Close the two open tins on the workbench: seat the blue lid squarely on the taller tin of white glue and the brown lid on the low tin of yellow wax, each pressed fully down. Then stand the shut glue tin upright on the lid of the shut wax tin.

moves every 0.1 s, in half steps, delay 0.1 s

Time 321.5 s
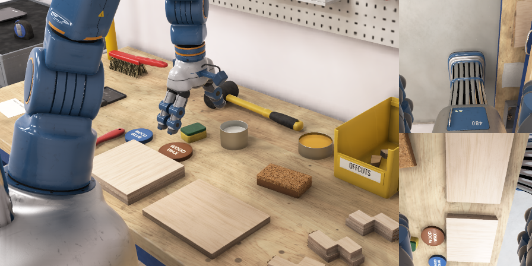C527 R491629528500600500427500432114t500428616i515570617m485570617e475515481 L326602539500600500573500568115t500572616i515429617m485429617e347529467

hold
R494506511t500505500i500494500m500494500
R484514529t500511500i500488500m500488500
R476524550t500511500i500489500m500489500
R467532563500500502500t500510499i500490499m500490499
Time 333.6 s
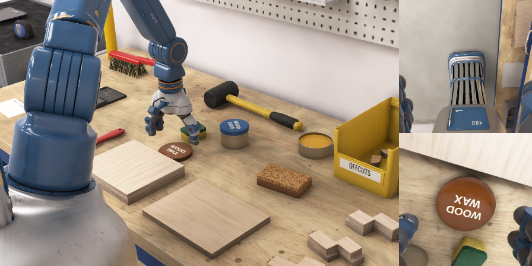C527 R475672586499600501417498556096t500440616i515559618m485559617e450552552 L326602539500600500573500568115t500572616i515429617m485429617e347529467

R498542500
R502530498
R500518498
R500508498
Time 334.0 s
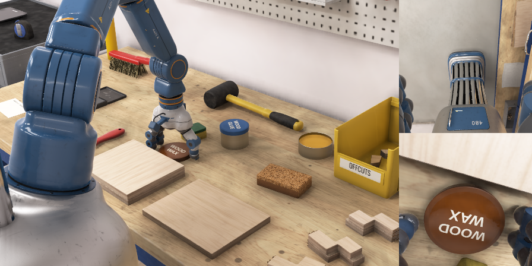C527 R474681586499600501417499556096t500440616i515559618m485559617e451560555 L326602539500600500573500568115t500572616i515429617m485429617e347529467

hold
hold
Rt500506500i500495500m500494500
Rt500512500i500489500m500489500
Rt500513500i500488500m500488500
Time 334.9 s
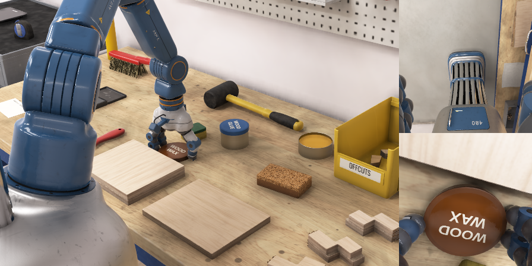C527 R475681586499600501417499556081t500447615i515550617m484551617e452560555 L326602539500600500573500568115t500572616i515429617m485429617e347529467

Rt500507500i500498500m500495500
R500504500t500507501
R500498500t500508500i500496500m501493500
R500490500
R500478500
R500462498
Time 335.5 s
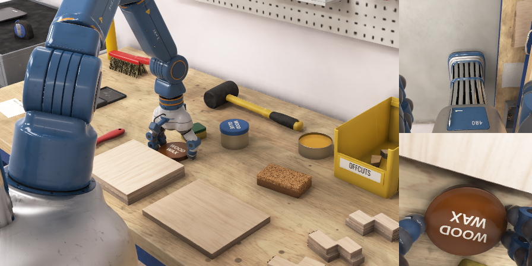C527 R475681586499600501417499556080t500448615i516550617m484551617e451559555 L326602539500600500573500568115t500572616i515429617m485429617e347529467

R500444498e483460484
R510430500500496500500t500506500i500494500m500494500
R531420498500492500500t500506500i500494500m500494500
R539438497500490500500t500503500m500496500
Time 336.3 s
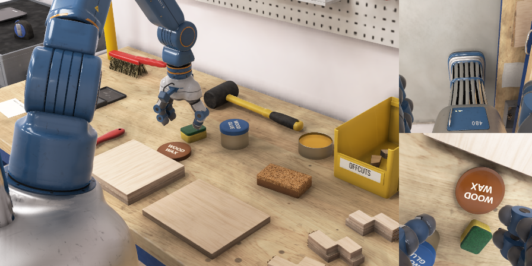C527 R481661586499600501414498551061t500458615i516543617m485541617e452545548 L327602539500600500573500568115t500572616i515429617m485429617e347529467

hold
R492510500500514500500t500498500i500501500m500501500
R481524502500528500500t500493500i500507500m500507500
R475532503500534500500t500487500i500512500m500513500
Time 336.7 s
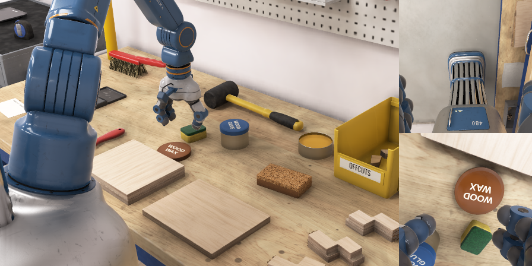C527 R480662586499600501417498555061t500458615i516541617m485541617e451546549 L327602539500600500573500568115t500572616i515429617m485429617e347529467

R475532501500534500500t500483500i500516500m500517500
R480526500500534500500t500487500
R485518501500532500500
R494508501500520500500
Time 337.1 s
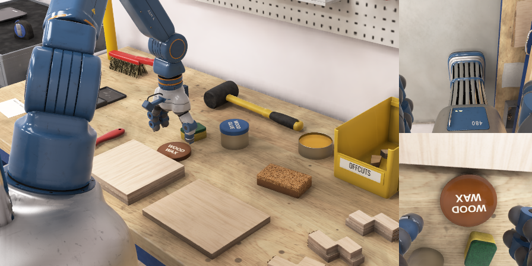C527 R475669586499600501434499575090t500443616i516555618m485555618e447551552 L326602539500600500573500568115t500572616i515429617m485429617e347529467

hold
R500500500
hold
R500502498
R500522498
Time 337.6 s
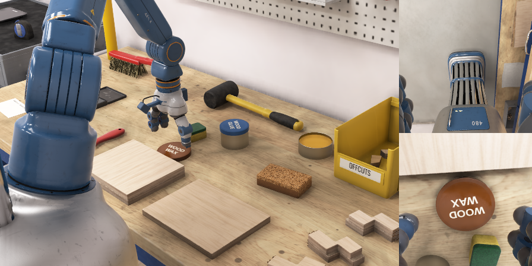C527 R474670586499600501441499581096t500440616i516558617m485559617e445552552 L326602539500600500573500568115t500572616i515429617m485429617e347529467

R500542500
R500548500
R500544500
R500530500
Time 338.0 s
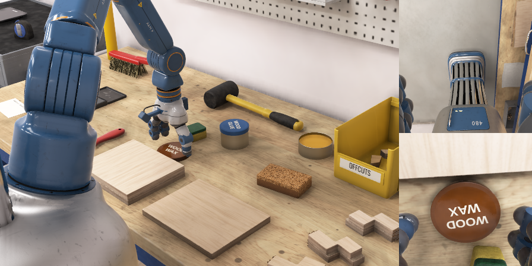C527 R474677586499600501441499580096t500440616i516558617m485559617e447557555 L326602539500600500573500568115t500572616i515429617m485429617e347529467

R500518498
R500508500
hold
Ri499501500
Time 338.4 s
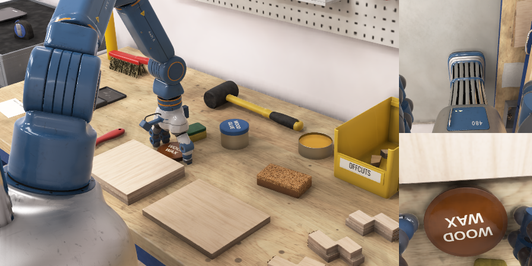C527 R474681587499600501441499580096t500439616i516558617m485559617e448561556 L326602539500600500573500568115t500572616i515429617m485429617e347529467

hold
Rt500504500i499497500m499497500
Rt500509500i500491500m500491500
Rt500513500i500487500m500488500
Rt500514500i500487500m500487500
Rt500514501i500487501m500487501
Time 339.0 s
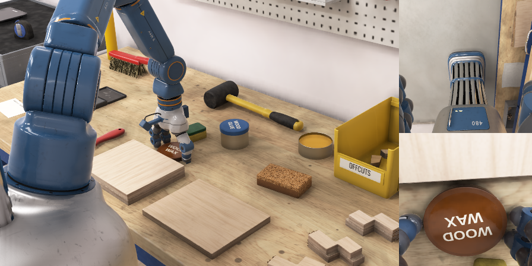C527 R474681587499600501441499580084t500445615i515552617m485553617e448561556 L326602539500600500573500568115t500572616i515429617m485429617e347529467

Rt500503501i500499501m500499501
Rt500505501i500497501m500498501
Rt500506500i500496500m500496500
hold
R500502498t500507500i500495500m500495500
R500496498
R500486498
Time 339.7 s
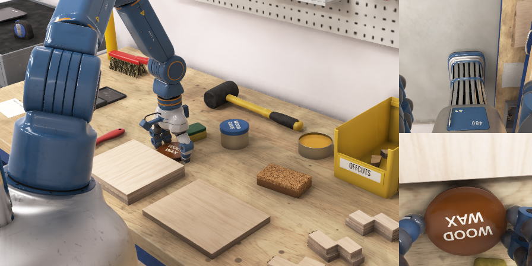C527 R474681587499600501441499580080t500447615i516550617m485551617e448560556 L326602539500600500573500568115t500572616i515429617m485429617e347529467

R500478498e489486496
R498482500
R498494500
hold
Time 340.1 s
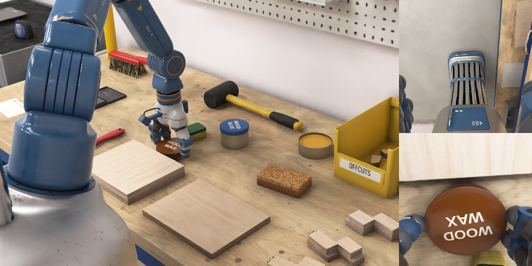C527 R473678586499600501441499580080t500448615i516550617m485551617e447558555 L326602539500600500573500568115t500572616i515429617m485429617e347529467

hold
R500482500
R502460500
R504442499500496500500
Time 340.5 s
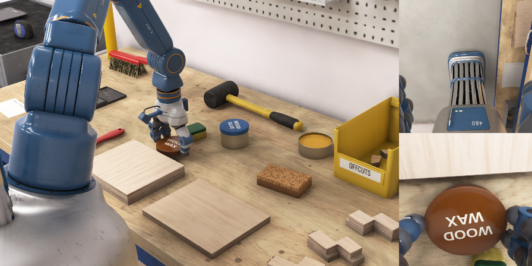C527 R473675587499600501441499580080t500448615i516550617m485551617e446557555 L326602539500600500573500568115t500572616i515429617m485429617e347529467

R515432497500492500500
R542436496500486500500
R572450498500480500500i499494500m501494500
R593474496500478500500
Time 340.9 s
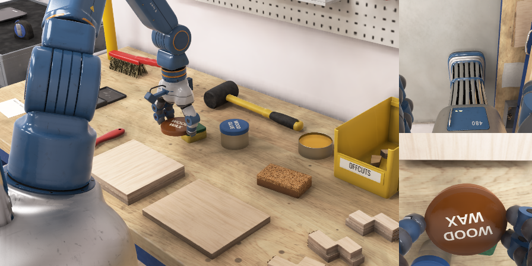C527 R480662586499600501434499575080t500448615i516550617m485551617e447547550 L326602539500600500573500568115t500572616i515429617m485429617e347529467

R599494495500478500500
R601502495500478500500e556528503
R601502493500478500500e555532502
R599502493500478500500
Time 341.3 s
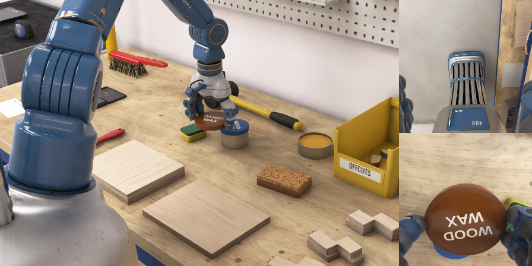C527 R502660585499600501422499563080t500448615i515550617m485551617e460550549 L326602539500600500573500568115t500572616i515429617m485429617e347529467

R601500495500478500500
R601502493500478500500
R601502495500478500500
R599500495500478500500
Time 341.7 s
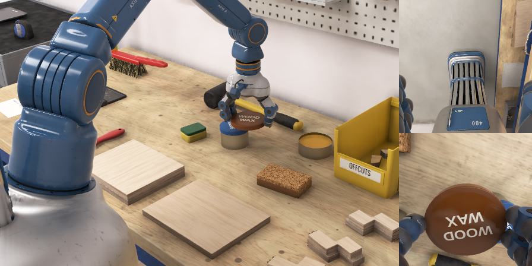C527 R524660584498600500412499548080t500448615i515550617m485551617e473558548 L326602539500600500573500568115t500572616i515429617m485429617e347529467

R599500493500478498500
R601504493502478498500
R599508495502478500500
R584512496500478500500
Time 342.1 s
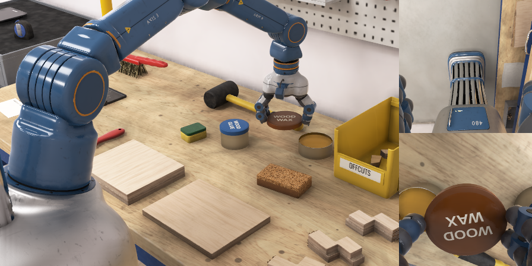C527 R547661583499600500405499532080t500448615i515550617m485551617e487571545 L326602539500600500573500568115t500572616i515429617m485429617e347529467

R567516499500478498500
R547516499502478498500
R529514499502480498500
R515506499502488498500
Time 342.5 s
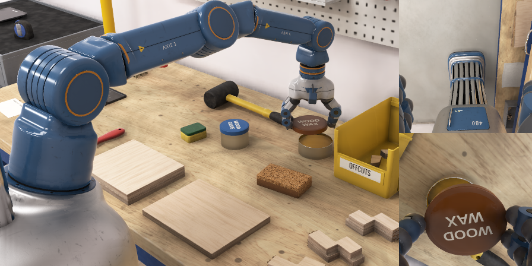C527 R560664582499600500401499516080t500448615i515550617m485551617e499590538 L326602539500600500573500568115t500572616i515429617m485429617e347529467

hold
hold
R500500502
hold
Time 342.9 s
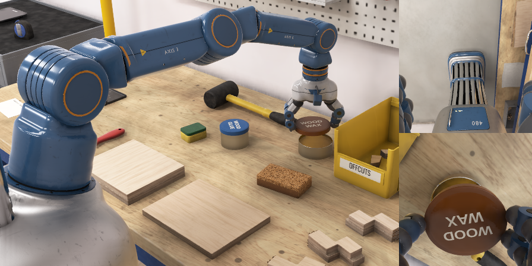C527 R561665582499600501401499512080t500448615i515550617m485551617e501593536 L326602539500600500573500568115t500572616i515429617m485429617e347529467

hold
R505514493503500496500
R511528488505500493500
R506530491508500491500
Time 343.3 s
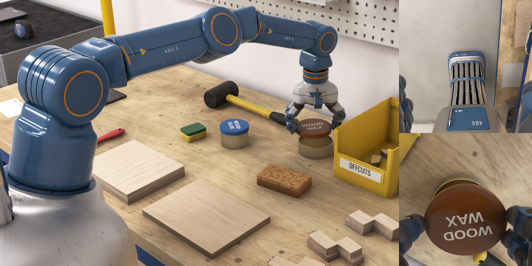C527 R562667581501600502401501512080t500448615i515550617m485551617e501593536 L326602539500600500573500568115t500572616i515429617m485429617e347529467

R501524496508500491500
R498518498505500495500
R498512500
R504506503
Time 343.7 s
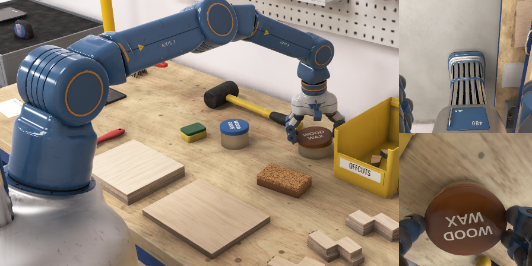C527 R562672580506600507401505513080t500448615i515550617m485551617e499588538 L326602539500600500573500568115t500572616i515429617m485429617e347529467

R509502506498500502500
R509504504495500503500
R504508503495500505500
R500508500
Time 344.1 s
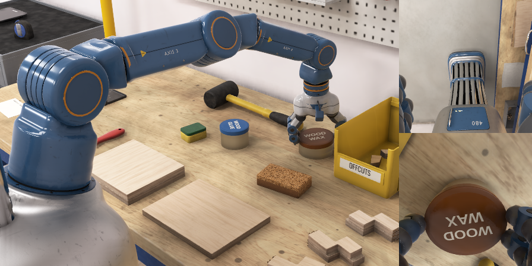C527 R563674581504600504401503512080t500448615i515550617m485551617e501594536 L326602539500600500573500568115t500572616i515429617m485429617e347529467

R500510500
hold
hold
hold
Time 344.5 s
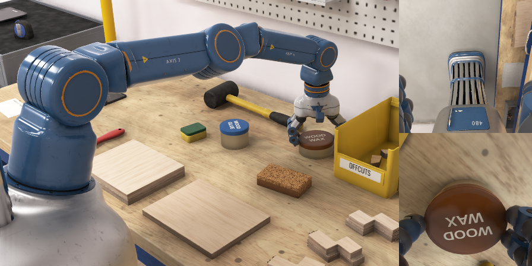C527 R563675581503600504401502512080t500448615i516550617m485551617e502600534 L326602539500600500573500568115t500572616i515429617m485429617e347529467

hold
R500506500t500512500i498490500m502490500
R500510500502500498500t500520499i498484499m502484499
R500514500t500523497i498482498m502482498
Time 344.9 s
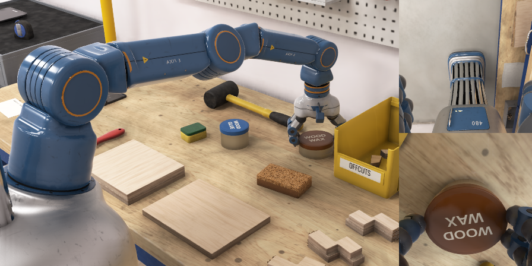C527 R563675581503600504401502512079t500448615i516550617m485550617e502601534 L326602539500600500573500568115t500572616i515429617m485429617e347529467

R500518500500500498500t500524497i498481498m502481498
R500522500i498481498
R500526500500500498500
R500530500i499481498m500481498
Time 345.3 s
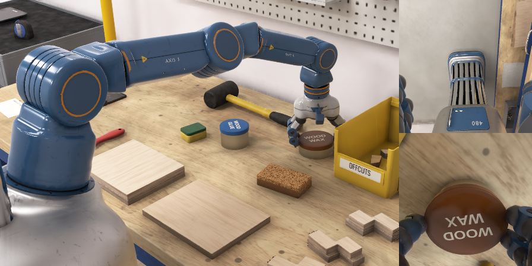C527 R563675581504600506401503512078t500448616i516549617m485550617e502600534 L326602539500600500573500568115t500572616i515429617m485429617e347529467

R502502502500500500500
R502502502498500500500
hold
Rt500520498i499483499m501484499
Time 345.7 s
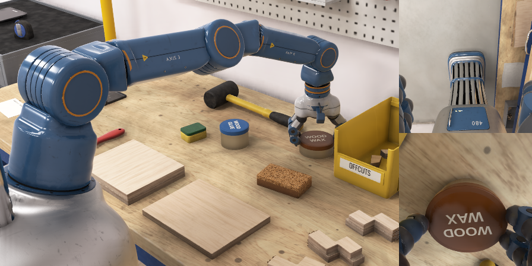C527 R563675582504600506401503512076t500450616i516549617m484549617e502598535 L326602539500600500573500568115t500572616i515429617m485429617e347529467

Rt500516498i499485499m501487499
R500508498t500513499i499488500m501490500
Rt500508500i499492500m501493500
Rt500503500i500497500m500497500
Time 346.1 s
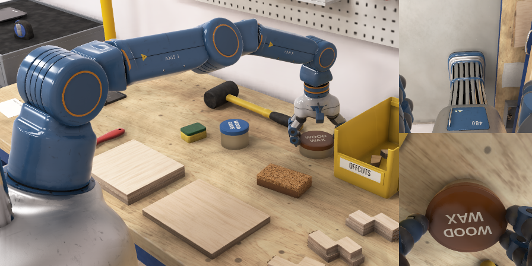C527 R563675582505600505401504512077t500450616i516550617m484549617e501598535 L326602539500600500573500568115t500572616i515429617m485429617e347529467

R499506496t500499500i500499500m500499500
R499502496t500499500i500501500m500501500
R498498498t500498500i500502500m500502500
R498484498500498500500t500498500i500502500m500502500
R498468498500496500500t500494500i500505500m501506500
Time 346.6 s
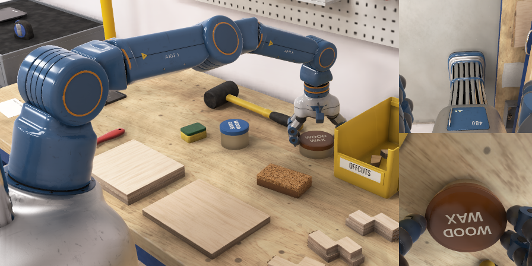C527 R563675582504600505401504512080t500448615i516551617m483551617e501597536 L326602539500600500573500568115t500572616i515429617m485429617e347529467

R498450502498492500500t500491500i500508500m501508500
R489440504498492502500t500493500
R461448513498492502500
R431468521498492502500i499502500
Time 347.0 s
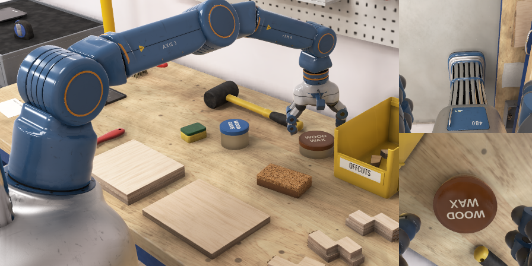C527 R562665582504600505400504507094t500441616i516557617m484557617e499587538 L326602539500600500573500568115t500572616i515429617m485429617e347529467

R415484526498490500500
R411496527498490500500
R411502526498492500500
R411502526498492502500
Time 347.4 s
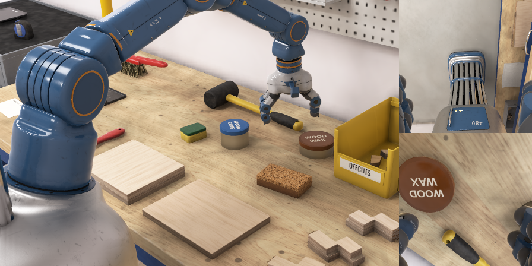C527 R545661587504600504400504500097t500440615i515559617m484559617e488570544 L326602539500600500573500568115t500572616i515429617m485429617e347529467

R409502527498490502500
R411502527500490502500e447474520
R422500524500492502500e454480517
R435500518498492500500e465484512
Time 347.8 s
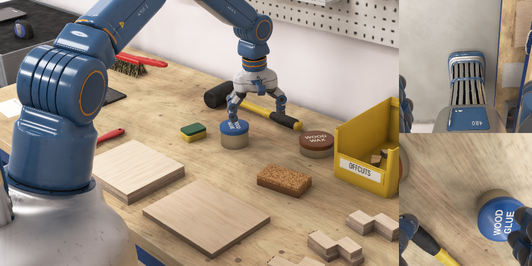C527 R525661593503600503400503493097t500440615i515559617m484559617e477563548 L326602539500600500573500568115t500572616i515429617m485429617e347529467

R455502514498492500500
R469500510498492502500
R485500505
R496500501500498500500
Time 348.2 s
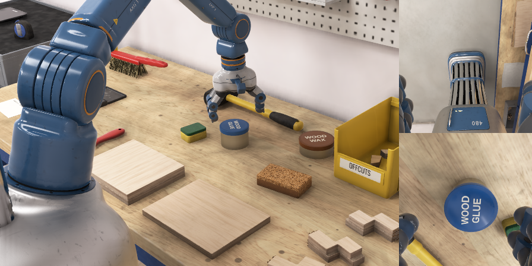C527 R514661597503600502401503487097t500440615i515559617m484559617e471560550 L326602539500600500573500568115t500572616i515429617m485429617e347529467

hold
hold
hold
R500522500t500504500i500497500m500497500
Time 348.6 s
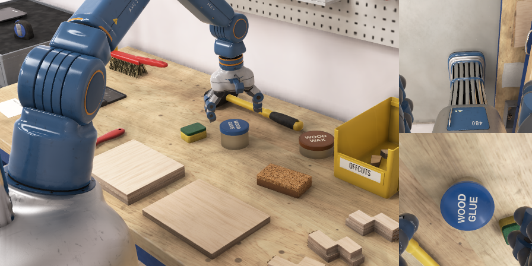C527 R513661597503600502401503486097t500440615i515559617m484559617e471560550 L326602539500600500573500568115t500572616i515429617m485429617e347529467

R500544498t500503501i500498500m500498500
R500556498t500509501i500493501m500493501
R500558500t500503500i500496500m500497500
R500546500t500506501i500495501m500495501
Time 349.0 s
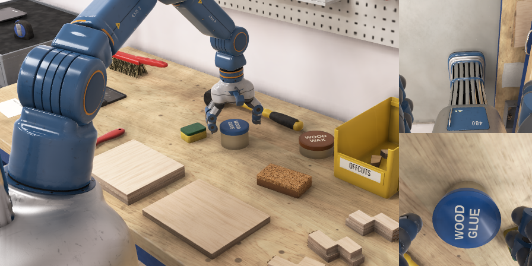C527 R513671597502600502401503486088t500445616i515556618m484555618e472565552 L326602539500600500573500568115t500572616i515429617m485429617e347529467

R500528498t500499500i500499500m500499500
R500512498
R500504500
hold
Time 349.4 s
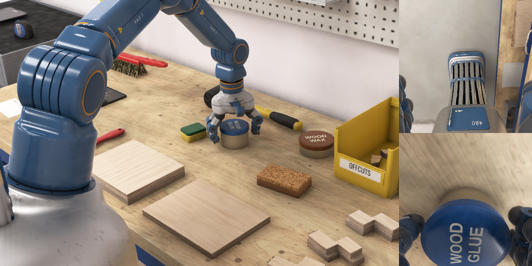C527 R513677597503600502401503486085t500445616i515553618m484553618e473571553 L326602539500600500573500568115t500572616i515429617m485429617e347529467

hold
Rt500502500i500499500m500499500
Rt500507500i500493500m500493500
Rt500511500i500489500m500489500
Rt500511500i500489500m500489500
Rt500511500i500489500m500489500
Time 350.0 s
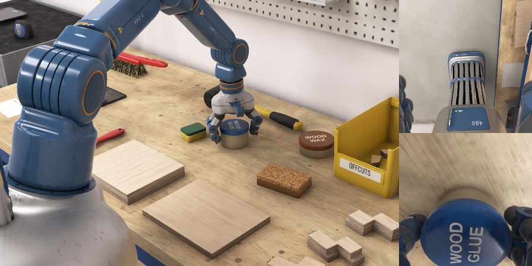C527 R513677597503600502401503486072t500452616i515547618m484547618e473571553 L326602539500600500573500568115t500572616i515429617m485429617e347529467

Rt500500499i500500499m500500499
Rt500505499i500497499m500497499
Rt500511498i500492499m500492499
R500496500t500515497i500489498m501489498
R500486500t500513497
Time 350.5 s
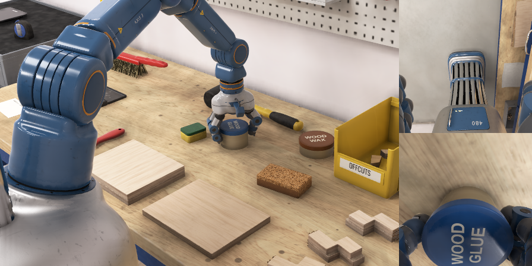C527 R513677597503600502401503486065t500456616i515544617m484543617e473571553 L326602539500600500573500568115t500572616i515429617m485429617e347529467

R500472498t500516496i500485497m501485497
R502452498
R509438496
R533434488
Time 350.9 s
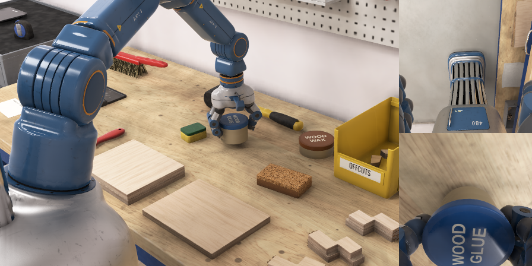C527 R513671597503600502401503486063t500458615i515543617m485543617e473566552 L326602539500600500573500568115t500572616i515429617m485429617e347529467

R561442481
R582466475e536504483
R593490471502500500500e545526486
R598502470
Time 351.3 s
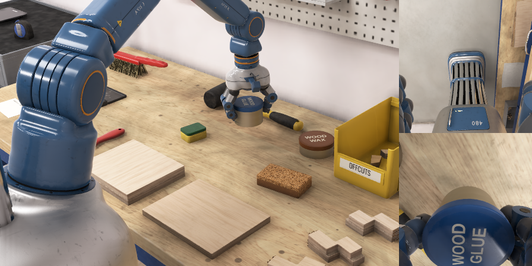C527 R525660593503600502401503486063t500458615i516543617m485543617e477562548 L326602539500600500573500568115t500572616i515429617m485429617e347529467

R598502470
R596502470
R593504471500500498500
R582510475
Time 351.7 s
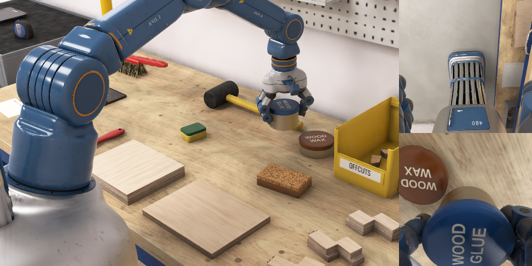C527 R547660587502600503401503486063t500458615i516543617m485543617e490572543 L326602539500600500573500568115t500572616i515429617m485429617e347529467

R567512480
R545512486
R528510491502500498500
R513506496
